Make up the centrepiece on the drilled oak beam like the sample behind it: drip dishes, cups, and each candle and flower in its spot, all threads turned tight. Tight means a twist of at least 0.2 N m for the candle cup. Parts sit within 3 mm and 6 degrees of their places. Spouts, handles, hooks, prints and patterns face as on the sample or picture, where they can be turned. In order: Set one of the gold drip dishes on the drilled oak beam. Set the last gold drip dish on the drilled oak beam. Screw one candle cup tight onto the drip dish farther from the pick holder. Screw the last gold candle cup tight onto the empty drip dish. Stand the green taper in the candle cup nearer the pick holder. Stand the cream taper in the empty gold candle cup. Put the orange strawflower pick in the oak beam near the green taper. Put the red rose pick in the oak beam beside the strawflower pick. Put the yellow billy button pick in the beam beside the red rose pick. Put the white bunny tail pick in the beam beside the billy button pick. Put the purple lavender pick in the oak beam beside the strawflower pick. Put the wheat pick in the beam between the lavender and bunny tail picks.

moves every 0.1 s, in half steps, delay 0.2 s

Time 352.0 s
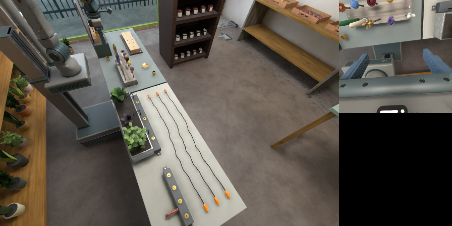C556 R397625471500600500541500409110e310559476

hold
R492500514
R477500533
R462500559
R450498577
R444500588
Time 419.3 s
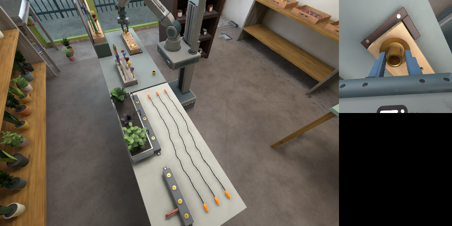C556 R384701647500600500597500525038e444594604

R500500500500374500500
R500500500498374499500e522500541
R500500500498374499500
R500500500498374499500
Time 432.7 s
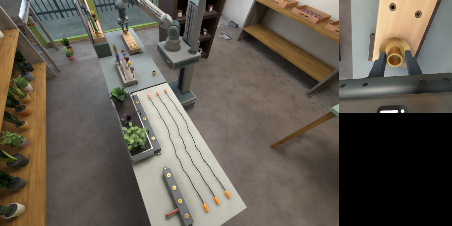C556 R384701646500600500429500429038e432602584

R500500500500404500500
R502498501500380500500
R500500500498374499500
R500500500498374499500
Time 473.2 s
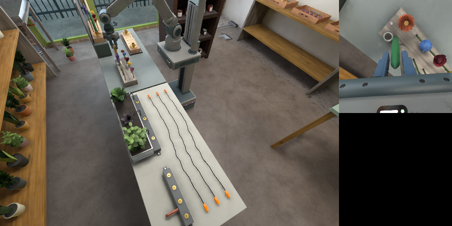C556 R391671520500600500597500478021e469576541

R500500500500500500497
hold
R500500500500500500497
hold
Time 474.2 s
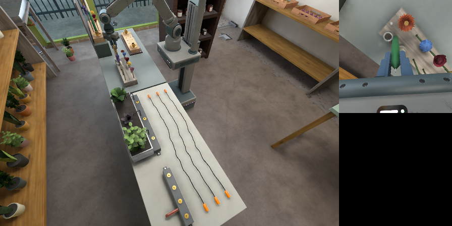C556 R391671520500600500597500477016e469576541

R499460502
R498452508
R496458518
R488470547
R485478575
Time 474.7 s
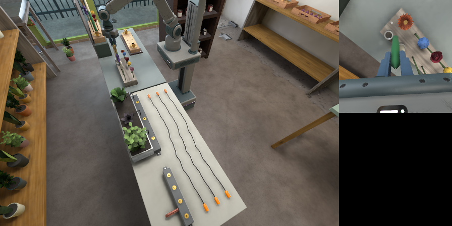C556 R391663522500600500597500477016e471574543

R496488598
R513494606
R531498606
R542500603
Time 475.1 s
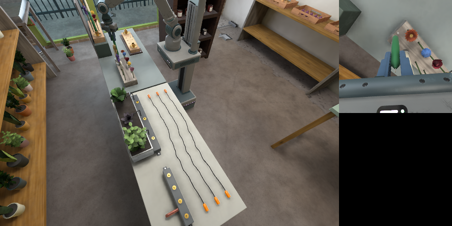C556 R390660537500600500597500477016e472571550

R551504601
R554504599
R555504597
R557502595
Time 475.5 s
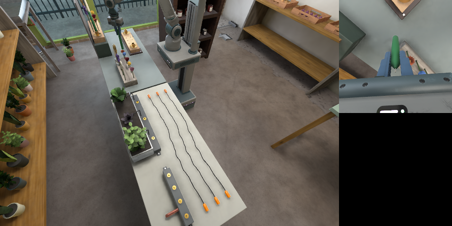C556 R400661561500600500597500477016e481565560

R552500591
R547498580
R533498560
R521500539
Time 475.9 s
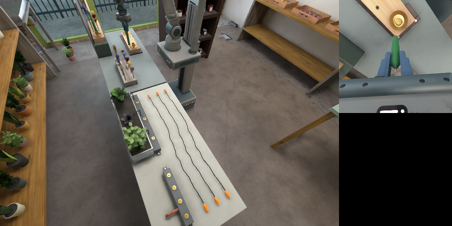C556 R411661579499600500597501478016e489562568

R510500518
hold
hold
hold
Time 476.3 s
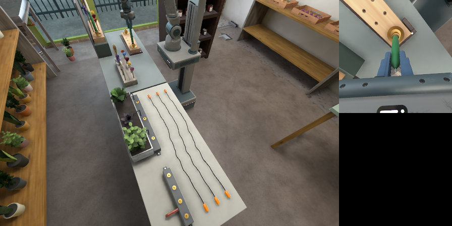C556 R414661584500600500597501477016e491562569

R498508499
R499516497
R499524497
R499524497
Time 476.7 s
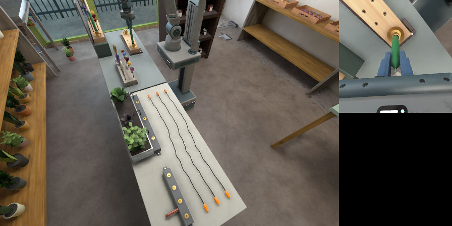C556 R414663584500600500597500477016e490562569

R500526500
R500526500
R500528500
R500524500
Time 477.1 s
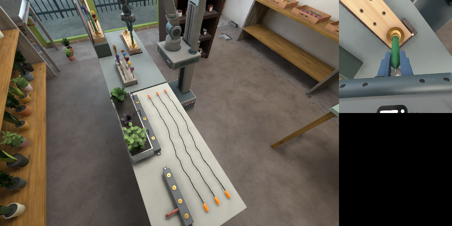C556 R414668584500600500597500477016e487562568

R500516500
hold
hold
R500518500
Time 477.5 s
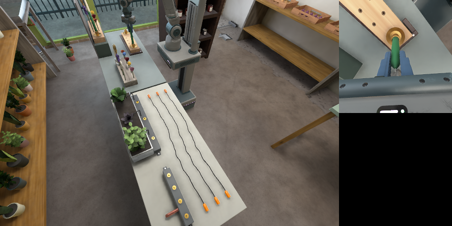C556 R414669584500600500597500477016e486563567

R500520500
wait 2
R500522500
R500524500
hold
R500526500
hold
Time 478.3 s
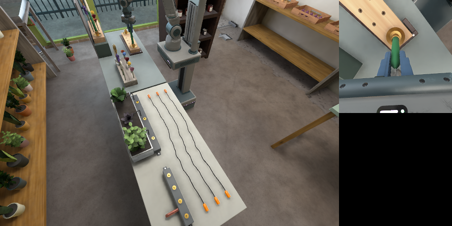C556 R414669584499600500597501477016e486563567

hold
R500512500
R500502500498500499515
R500500500
hold
R500496500
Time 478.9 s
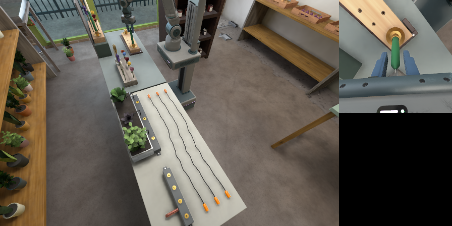C556 R414670584500600500597500477031e486563568

hold
hold
hold
R500474500
R500448500500496500500
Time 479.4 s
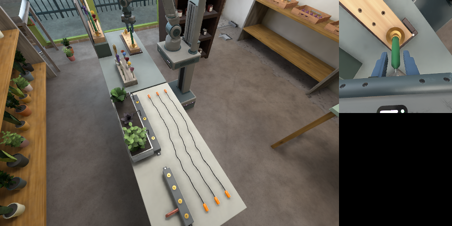C556 R414669584500600500597500477031e486563568

R499424497500484500500
R496420491500466500503
R489432472500444500500
R486452454501428498500
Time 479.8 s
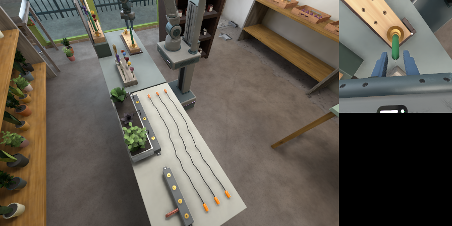C556 R414658583500600500599500485031e493561570

R482474437501418498500
R482492430501416498500
R481504427500418500500
R483510429500418500500
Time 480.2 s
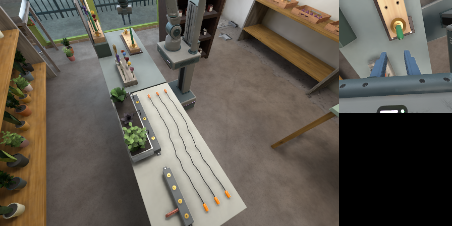C556 R410649571500600500591500542034e493561569

R483516429500416500500
R482516430498416499500
R482516430498418499500
R482516430500418500500
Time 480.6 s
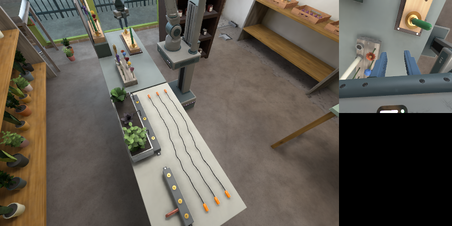C556 R406651557500600500551500586034e489562565

R481516427500416500500
R483516429500416500500
R482514430500418500500
R482510430500418500500
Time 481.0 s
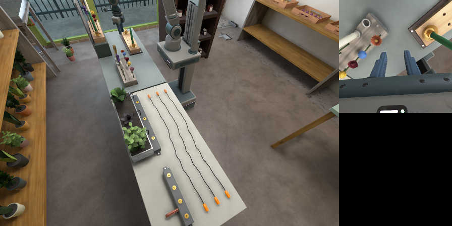C556 R402654542500600500495500600034e483565560

R481508427500418500500
R481508427500416500500
R480508429498416499500
R480506429498418499500
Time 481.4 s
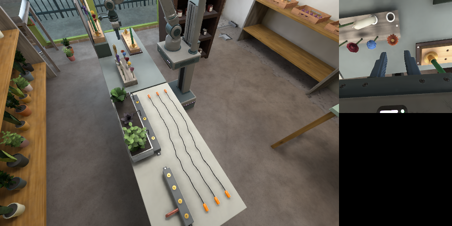C556 R399656529500600501446499584034e476568555

R482506433500424500500
R485506440500432500500
R489506456500448500500
R492506471500466500500
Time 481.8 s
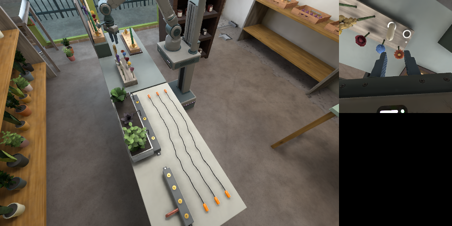C556 R395658515500600500410500543034e470572551

R496502488500484500500
hold
hold
hold
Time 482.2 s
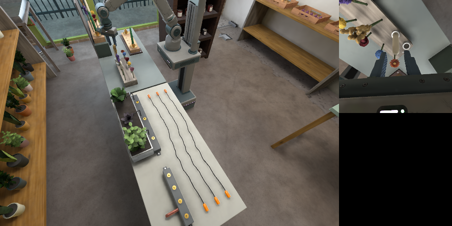C556 R394658510500600501402500522034e467573550

hold
R500520500500500500497
R499538502
R499550502500500500497
R497544501500500500496
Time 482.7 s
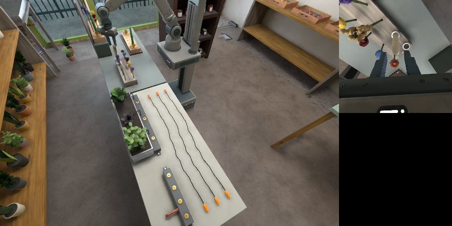C556 R394661510500600500403500522031e467574549

R500538500
R500530500
R500518500
hold
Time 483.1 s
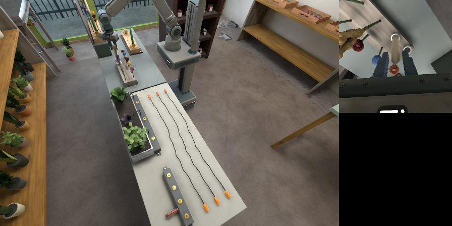C556 R393670510500600500403500522027e464576548

hold
R502498501500500500497
hold
hold
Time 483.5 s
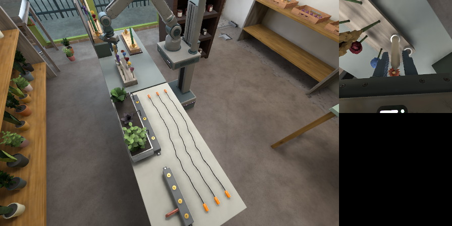C556 R393671510500600500403500522027e464576548

R500500500500500500497
hold
R500500500500500500497
hold
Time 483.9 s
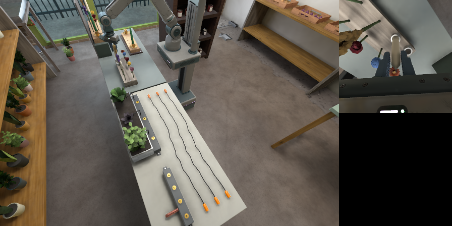C556 R394671510500600500403500522021e464576548

R500500500500500500497
hold
R500500500500500500497
hold
R500500500499500502497
hold
R500500500500500500500
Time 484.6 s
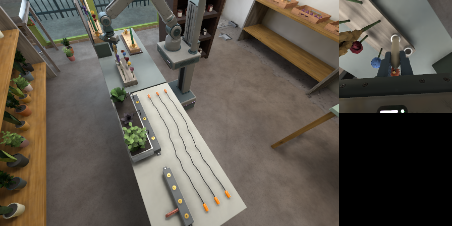C556 R394671510500600500403500522016e464576548

hold
hold
hold
R500480500
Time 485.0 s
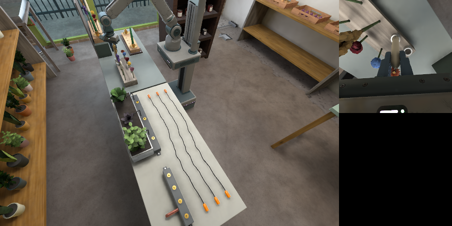C556 R394671510500600500403500522016e464576548

R499460502
R496452510
R493464524
R484476553
R479484584
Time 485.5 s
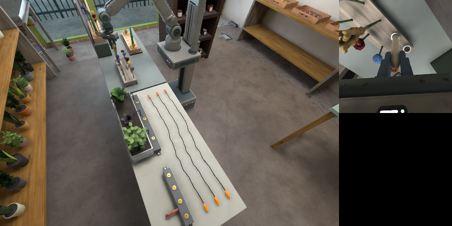C556 R393664511500600500403500522016e466574550

R476490605
R476492612
R477496615
R480498617
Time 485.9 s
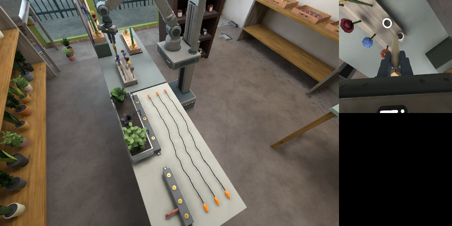C556 R388661532500600500403500522016e467572558

R485498617
R490498616
R494500618
R496502617
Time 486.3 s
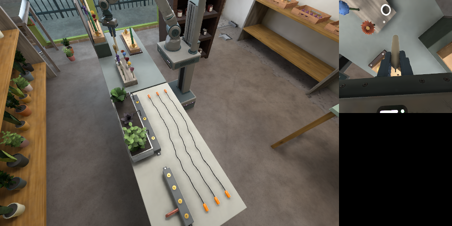C556 R386660553500600500403500522016e467570566

R499502617
R501500618
R501500618
R501502618
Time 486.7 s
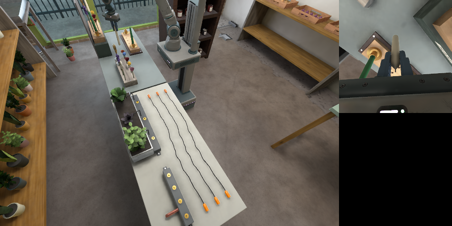C556 R385660577500600500403500522016e467570573

R499502617
R495500619
R494498618
R492498617
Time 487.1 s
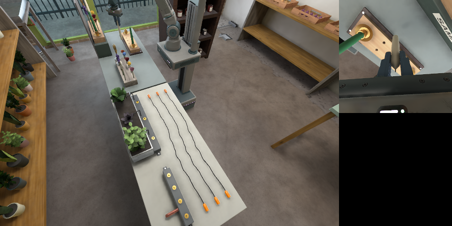C556 R385661601500600500403499522016e465572581

R492500617
R493500615
R493500611
R495498600
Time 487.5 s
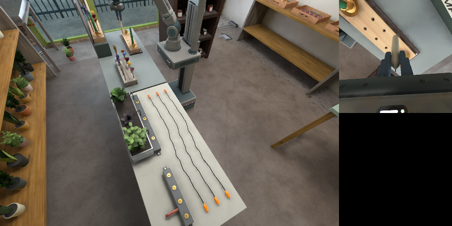C556 R384661625500600500402500522016e460576591

R498498576
R500500549
R501500522
hold
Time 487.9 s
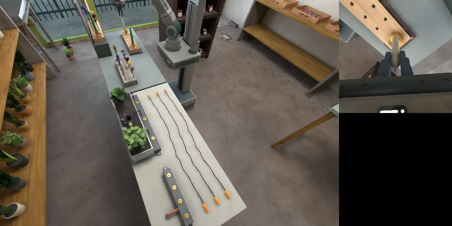C556 R384660645499600500403499522016e456581599

hold
hold
R503504502
R507508504
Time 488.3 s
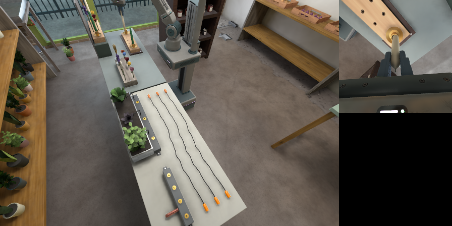C556 R384660646499600500403499522016e456581599

R507510504
R503510502
R500516500
R500522500
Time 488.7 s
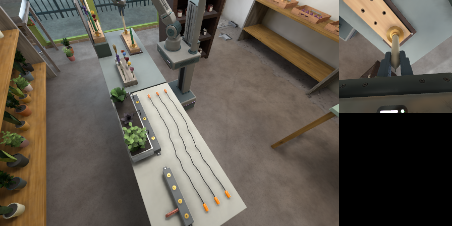C556 R385662646499600500403499522016e456581599

R500526500
R500526500
R500528500
R500528500
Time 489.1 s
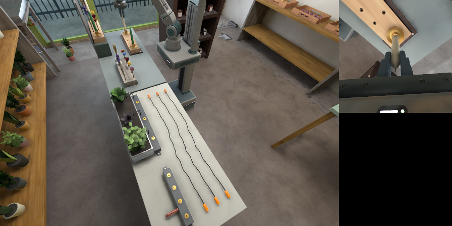C556 R385667646499600501403499522016e455582600

R500520500
hold
hold
R498516499
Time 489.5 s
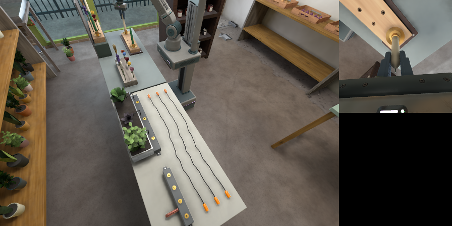C556 R385669646499600501403499522016e455583600

R498518499
hold
hold
R500522500
R500526500
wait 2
R498514499
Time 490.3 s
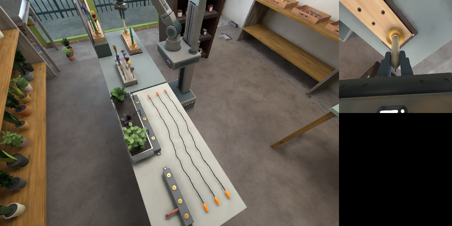C556 R385669647499600501403499522016e455583600

R498502499499500497516
R499500497
R501500498
hold
hold
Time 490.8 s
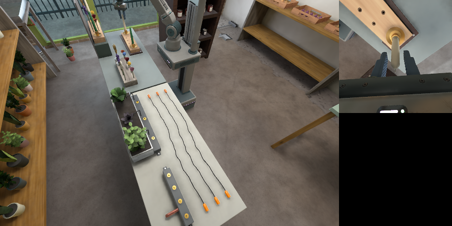C556 R385669646500600500403500522032e455583600

hold
R500472500
R500446500
R500434500
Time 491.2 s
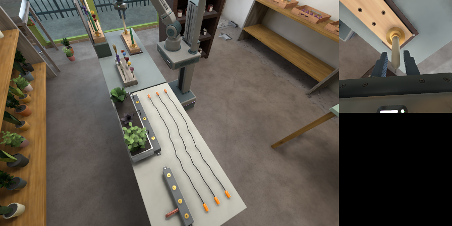C556 R385665646500600500403500522032e455582600

R500444493
R498466468500502500500
R498486438500508500523
R498502407500522500500
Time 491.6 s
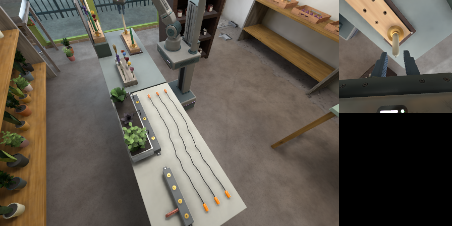C556 R384656642500600500403500523032e458580598

R498508391500536500500e514478438
R503514384500544500500
R505516384500546500500
R510518384499546502500
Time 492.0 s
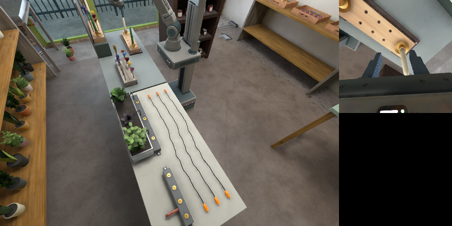C556 R384658620500600501412500547055e461575587

R514520385499546502500
R519520385500546500500
R522522387500546500500
R526524389498544499500
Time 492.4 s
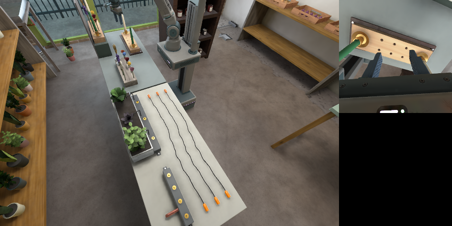C556 R387662597500600501431499573055e466571576

R530526389498544499500
R532526390500546500500
R532526390500546500500
R529528391499546502500
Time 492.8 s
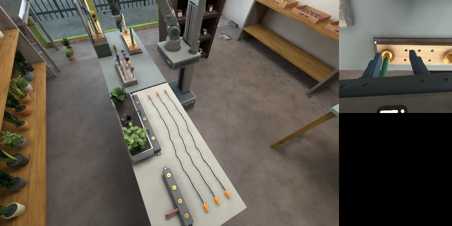C556 R392667577500600500454500589055e470569568

R525530391499546502500
R523530390500546500500
R523530390498546499500
R522528394498544499500
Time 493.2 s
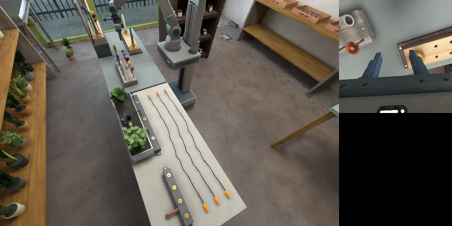C556 R397673554500600501485499599055e473569560

R521524405500538500500
R513516428500528500500
R509510454499520502500
R505504480
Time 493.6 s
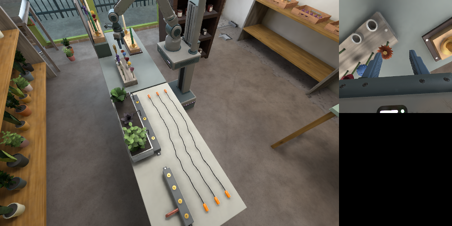C556 R401678533500600501513499599055e473571551

hold
R500500500
hold
hold
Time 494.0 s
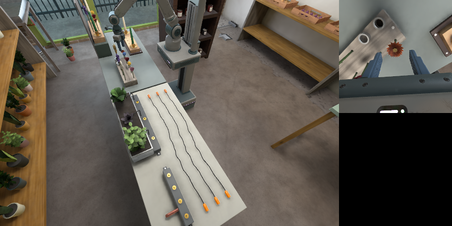C556 R402678532500600500516500599055e473571550

hold
R500516500500500500497
R500530500500500500496
R500534500
R500524500500500500497
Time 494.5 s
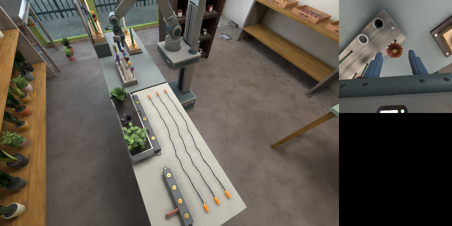C556 R402681532500600500516500599051e471572549

R502514501
hold
hold
R500498500500500500497
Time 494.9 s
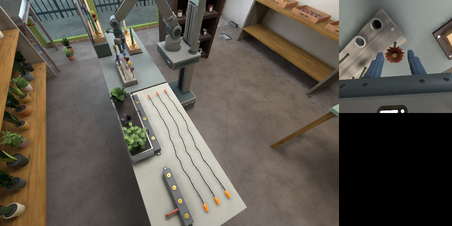C556 R402685532500600500516500599048e470573549

hold
R500500500500500500497
hold
R500500500500500500497
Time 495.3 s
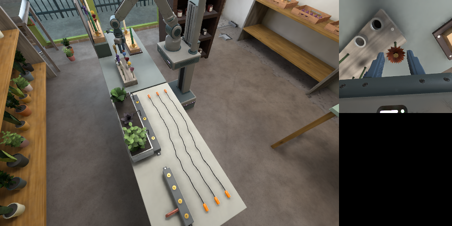C556 R402684532500600500516500599042e470573549

hold
hold
R500500500500500500496
R500500500500500500509
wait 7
R500476500
R500450500
R500432500
